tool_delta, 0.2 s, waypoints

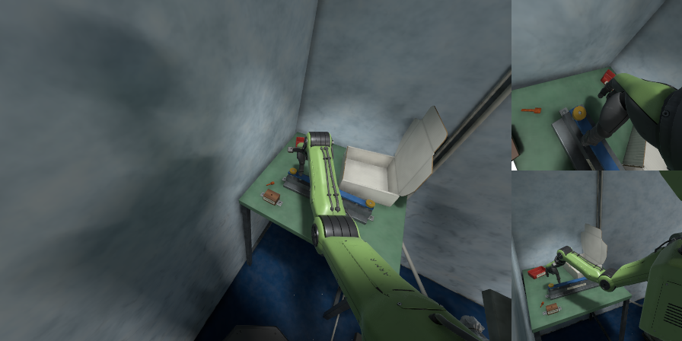R 188 556 589, 0 100 0, 7 0 100, 61, tips 15 -5 124, 15 97 125, 6 43 75, -10 40 66. Base. Head 1 45. Camera 677, 0 71 70, 100 0 0

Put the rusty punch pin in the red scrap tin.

R523496497500500494481t500514492i500487491m500500500r500500500 B500500500
